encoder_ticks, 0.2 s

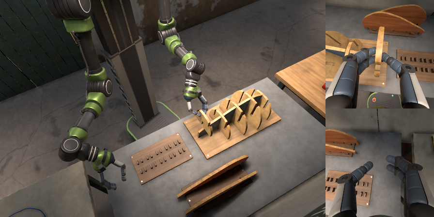R joints 47 10 94 58 -99 43, 545 -491 254, 70 -6 -71, -9 -100 0, 29, tips 0 -24 146, 12 22 147, -12 22 147. L joints -18 -6 107 42 -60 68, 547 12 224, 71 -15 -69, -24 -97 -3, 6, tips 0 10 145, 12 -13 147, -12 -13 147. Torso joints 831. Base. Camera 857 -405 1044, -47 30 -83, 66 75 -11
2587,2159,3114,2711,922,2536,29,0,-24,146,12,22,147,-12,22,147,1842,1978,3260,2524,1360,2824,6,0,10,145,12,-13,147,-12,-13,147,831,0,0,2048

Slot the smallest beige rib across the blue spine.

2587,2159,3114,2710,923,2536,30,0,-24,146,12,23,147,-12,23,147,1890,1976,3249,2547,1344,2782,0,0,-12,133,12,5,139,-12,5,139,831,0,0,2048
